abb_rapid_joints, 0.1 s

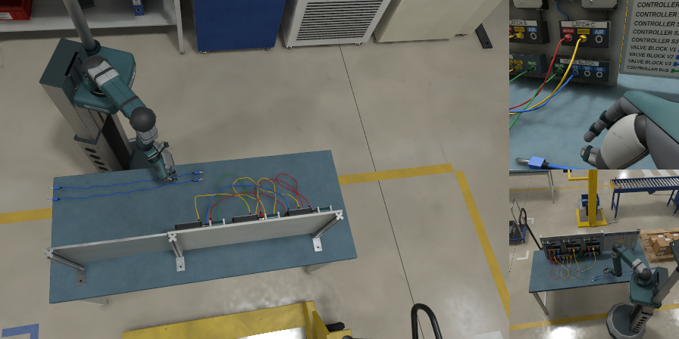R joints 38 75 125 -71 53, 424 -236 972, 62 13 -78, 21 -98 0, 0, tips 13 37 122, 18 58 126, 7 45 62. Torso joints 936. Base. Camera 748 -864 2802, 3 38 -92, 98 19 11
MoveAbsJ [37.8,75.0,124.5,-71.3,53.5], vmax, fine, tool0;
g_MoveTo 0.0;
Set_thumb [13.4,36.5,121.8];
Set_index [18.1,57.9,126.4];
Set_middle [6.7,45.0,62.1];
Set_torso [936.1];
Set_base [0.0,0.0,0.0];

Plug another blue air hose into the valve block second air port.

MoveAbsJ [37.2,75.4,123.6,-70.7,53.5], vmax, fine, tool0;
Set_thumb [15.5,47.5,118.2];
Set_index [19.7,44.8,120.7];
Set_middle [6.7,44.3,65.9];
